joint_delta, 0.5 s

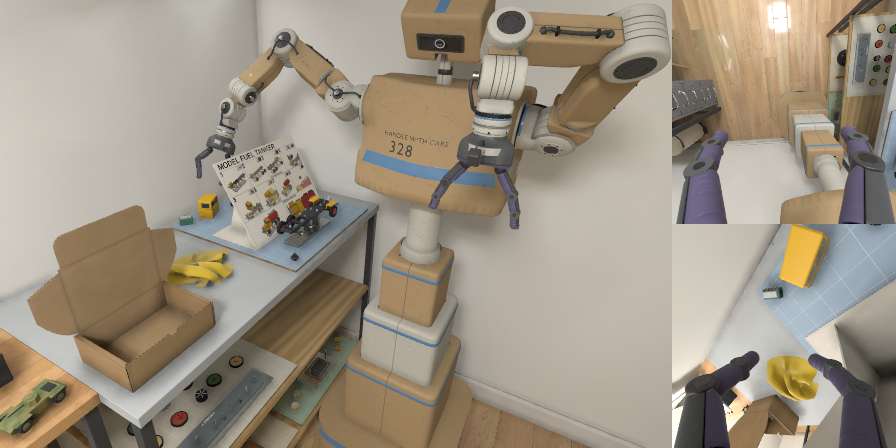R joints 33 125 -83 102 -14 16 -48, 188 -695 193, 42 -12 -90, -63 68 -39, 57, tips 0 -37 146, 0 36 146. L joints 135 20 -108 98 -84 41 -106, 364 187 377, 0 0 -100, 0 -100 0, 126, tips 0 75 146, 0 -74 147. Torso joints 608. Base. Camera 1075 299 690, -77 -44 -46, -51 86 3

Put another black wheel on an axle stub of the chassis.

R432408479354366567671499t500500500i500500500
